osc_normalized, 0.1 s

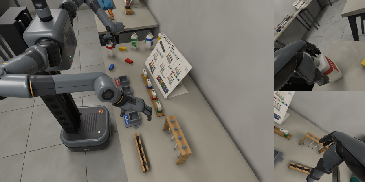R 470 -467 1084, -1 0 -100, 100 0 -1, 96, tips 17 -13 122, 29 106 123, 6 107 125, -18 107 121. L 316 375 886, -1 1 -100, 88 -48 -1, 67, tips 17 -5 124, 28 -90 125, 6 -87 125, -13 -40 66. Base. Camera 444 -873 1720, 5 64 -76, 100 -8 0

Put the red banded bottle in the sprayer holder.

[0.000, 0.000, 0.000, 0.000, 0.000, 0.000, -1.00, 0.000, 0.000, 0.000, 0.000, 0.000, 0.000, 0.000, 0.000, 0.000, 0.000, 0.000, 0.000, 0.000, -0.001, -0.008, 0.000, 0.000, 0.000, -0.25, 0.000, -0.007, 0.000, 0.000, 0.000, 0.000, 0.000, 0.008, 0.000, 0.000, 0.000, 0.000, 0.000, 0.000, 0.000]
